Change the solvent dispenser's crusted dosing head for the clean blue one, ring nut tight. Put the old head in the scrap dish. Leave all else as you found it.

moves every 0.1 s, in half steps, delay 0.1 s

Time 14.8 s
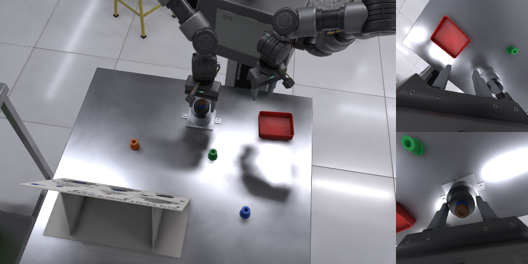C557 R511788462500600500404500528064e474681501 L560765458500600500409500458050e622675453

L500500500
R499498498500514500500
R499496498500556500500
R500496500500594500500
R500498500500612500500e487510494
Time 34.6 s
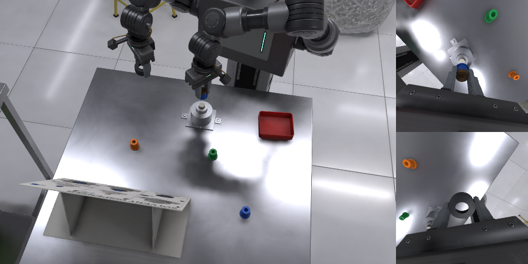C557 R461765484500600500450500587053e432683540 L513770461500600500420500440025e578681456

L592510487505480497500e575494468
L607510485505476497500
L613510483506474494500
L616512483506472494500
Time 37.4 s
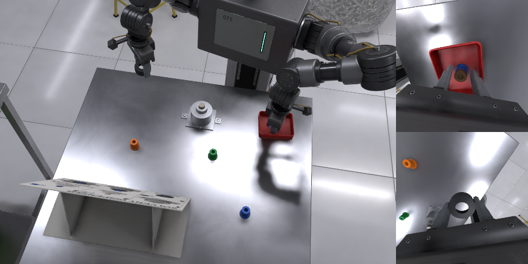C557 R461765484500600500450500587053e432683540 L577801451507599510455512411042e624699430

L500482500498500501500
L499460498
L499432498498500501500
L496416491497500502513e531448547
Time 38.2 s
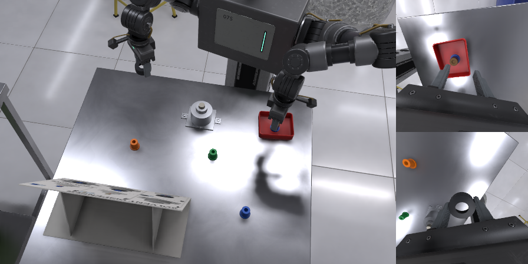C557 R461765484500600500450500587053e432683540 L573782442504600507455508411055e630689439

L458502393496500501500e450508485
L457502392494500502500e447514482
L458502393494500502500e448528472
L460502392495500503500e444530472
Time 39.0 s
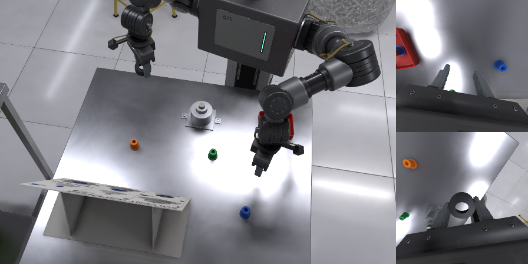C557 R461765484500600500450500587053e432683540 L555782396501600503455503411055e604698431

L458504396494500502500e407544489
L461510401494500502500e401556488
L471526419
L478542441
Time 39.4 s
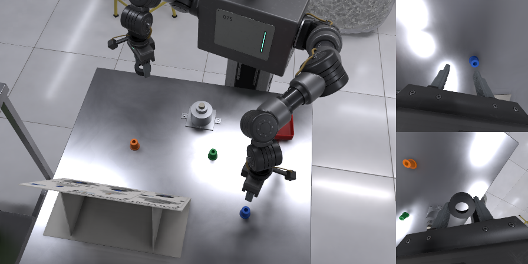C557 R461765484500600500450500587053e432683540 L548783378500600501455501411055e589705430

L487550466
L496546486
L499528496
hold
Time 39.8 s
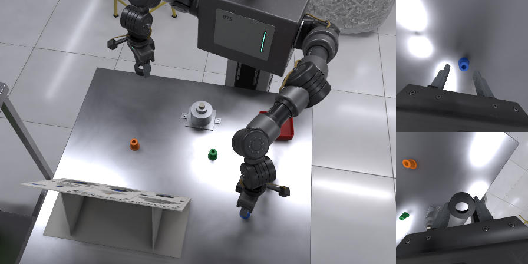C557 R461765484500600500450500587053e432683540 L546792372500600500455500411055e580715428

hold
hold
L496512498
L494526494
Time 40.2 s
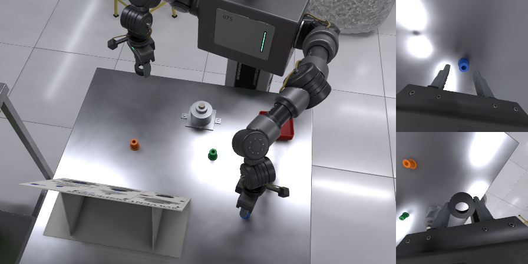C557 R461765484500600500450500587053e432683540 L545793372500600500455500411055e580716428

L492536496e490532492
L493536497e496534491
L497536499
L500530500
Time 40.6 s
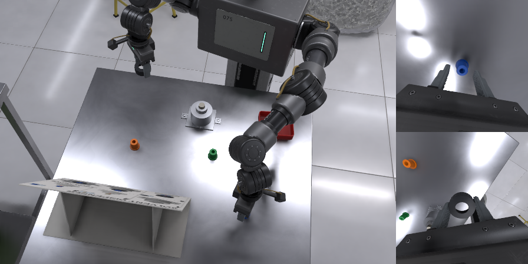C557 R461765484500600500450500587053e432683540 L544800371500600500455500411055e579722426

L500518500
L500506500
hold
L500498500500500500460
hold
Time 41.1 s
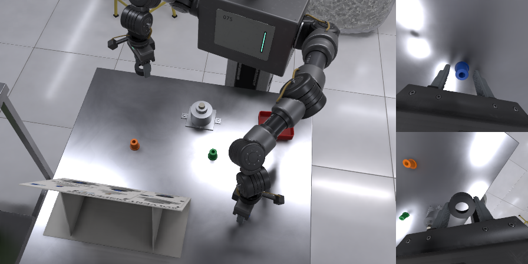C557 R461765484500600500450500587053e432683540 L544802371500600500455500411055e579723425

hold
hold
hold
hold
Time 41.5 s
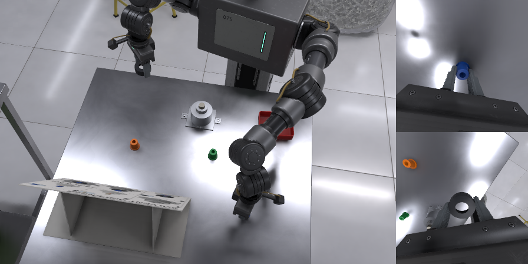C557 R461765484500600500450500587053e432683540 L544802371500600500455500411026e579723425

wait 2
L501482502
L499462503
L494434513
L490420528
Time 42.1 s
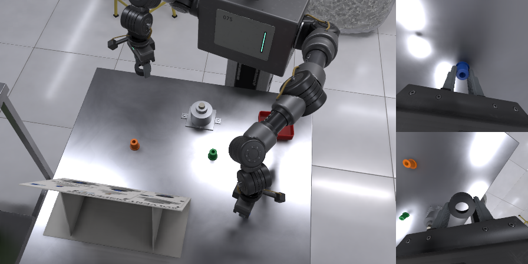C557 R461765484500600500450500587053e432683540 L544796372500600500455500411025e579719427

L481422555
L472438578
L464458595
L462472602
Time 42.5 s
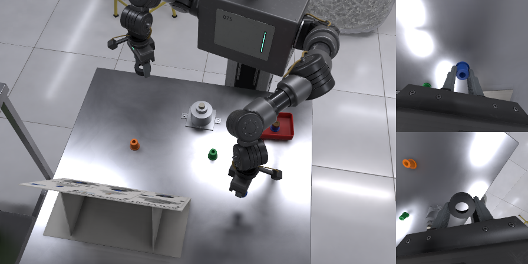C557 R461765484500600500450500587053e432683540 L538782386500600499455499411025e584706431

L461480605e524460515
L461482605e515462519
L459482606e505460526
L458482607e496466527
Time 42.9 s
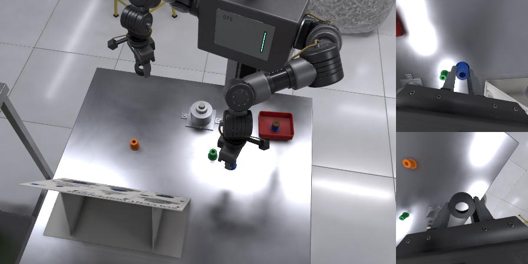C557 R461765484500600500450500587053e432683540 L531779407500600499455499411025e587698435

L459482606e489472524
L459484606
L459482606
L458484604
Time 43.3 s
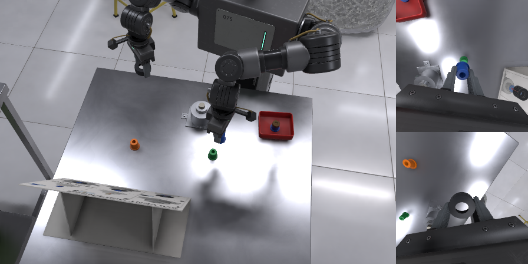C557 R461765484500600500450500587053e432683540 L523775429500600499455499411025e584693440

L458484604
L460482603
L462484599
L465490592
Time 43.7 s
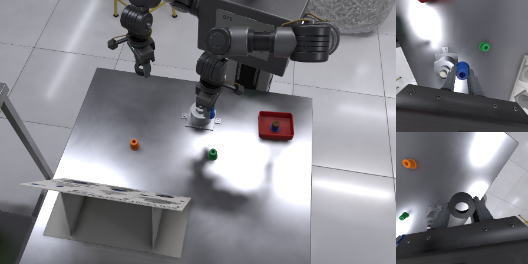C557 R461765484500600500450500587053e432683539 L515771450500600499455499411025e577691446

L473508575
L480526554
L488540529
L495542511
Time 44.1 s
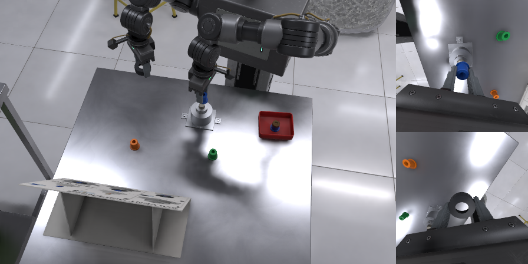C557 R461765484500600500450500587053e432683540 L511774461500600499455500411025e572691448

L499528503
hold
hold
hold
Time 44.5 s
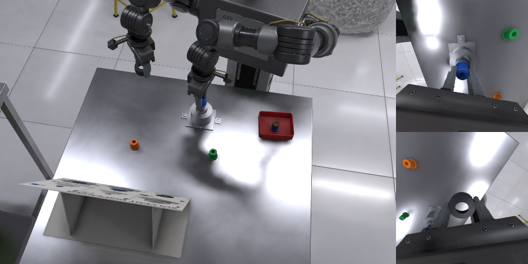C557 R461765484500600500450500587053e432683540 L510779462500600500455500411025e569695446

hold
L501502497
L501506497
L501508497500502500500
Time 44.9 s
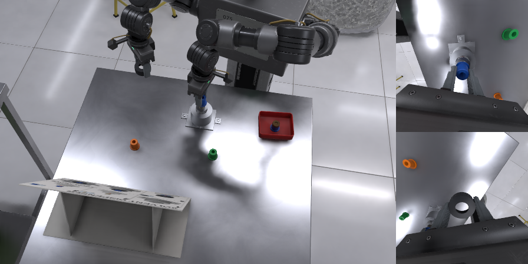C557 R461765484500600500450500587053e432683540 L510779462500600500455500411025e569695446

L500510500500506500500
L500510500500510500500
L500508500500516500500
L501506502500520500500
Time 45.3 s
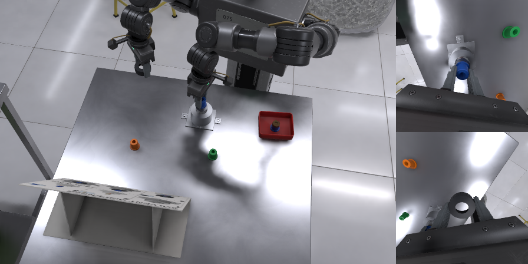C557 R461765484500600500450500587053e432683540 L510781462500600500451500413025e569696446

L501504502500522500500
L501506502500524500500
L500506500500524500500
L502506499500524500500
